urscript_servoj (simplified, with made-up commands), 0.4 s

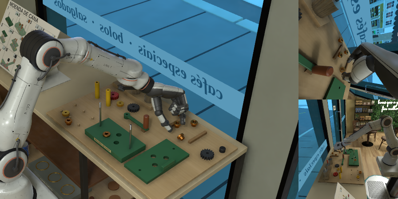R joints -2 22 104 -79 36 37, 718 -112 70, 0 -57 -82, 100 -2 1, 28, tips 21 32 176, 22 101 178, 8 62 105, -14 57 94, -30 56 84. Torso joints 506. Base. Camera -379 -1063 1176, 58 58 -57, 73 -68 5
servoj([-0.0353, 0.3886, 1.8165, -1.3779, 0.6307, 0.6474])
rq_move(202)
set_thumb([0.021, 0.032, 0.176])
set_index([0.022, 0.101, 0.178])
set_middle([0.008, 0.062, 0.105])
set_ring([-0.014, 0.057, 0.094])
set_little([-0.030, 0.056, 0.084])
set_torso([0.506])
set_base([0.000, 0.000, 0.0000])

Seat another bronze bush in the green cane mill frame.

servoj([-0.0323, 0.3910, 1.8176, -1.3793, 0.6268, 0.6483])
set_middle([0.009, 0.062, 0.106])
set_ring([-0.014, 0.056, 0.093])
set_little([-0.031, 0.056, 0.084])
set_base([0.000, 0.000, -0.0002])
